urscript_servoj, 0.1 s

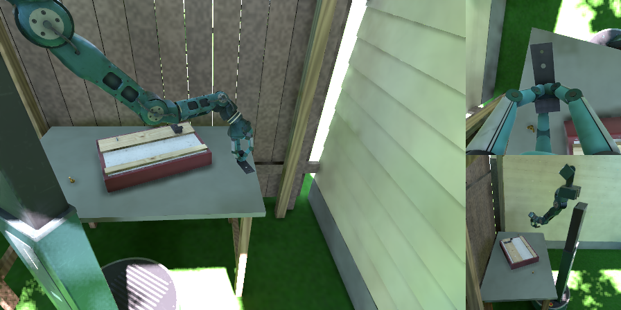R joints 27 32 57 -46 -63 -126, 492 -335 164, -12 -22 -97, -29 94 -18, 0, tips 0 -4 152, 7 4 152, -10 6 151. Torso joints 830. Base. Camera -319 -678 819, 73 35 -59, 46 -89 5
servoj([0.4781, 0.5563, 1.0021, -0.8017, -1.1036, -2.1974])
rq_move(255)
set_thumb([0.000, -0.004, 0.152])
set_index([0.007, 0.004, 0.152])
set_middle([-0.010, 0.006, 0.151])
set_torso([0.830])
set_base([0.000, 0.000, 0.0000])

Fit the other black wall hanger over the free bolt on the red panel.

servoj([0.4293, 0.4229, 1.2337, -0.8419, -1.2104, -1.9902])
rq_move(221)
set_thumb([0.000, 0.016, 0.138])
set_index([-0.019, -0.011, 0.131])
set_middle([0.013, -0.008, 0.134])
set_base([0.000, 0.000, 0.0003])
